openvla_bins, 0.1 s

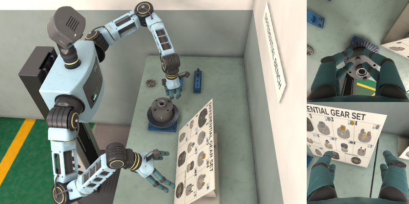R 46 255 1057, 76 36 54, 12 74 -66, 112, tips 18 -66 131, 19 65 131, -19 65 132, -19 -66 131. L 96 -35 1440, 8 66 75, 30 70 -65, 22, tips 18 19 131, 19 -19 131, -19 -19 131, -19 19 131. Base. Camera 1223, -8 -66 -75

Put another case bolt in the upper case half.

128 128 128 128 128 128 254 128 128 128 128 128 128 128 128 128 128 128 128 132 121 133 128 127 127 60 128 128 128 128 128 128 128 128 128 128 128 128 128 128 128
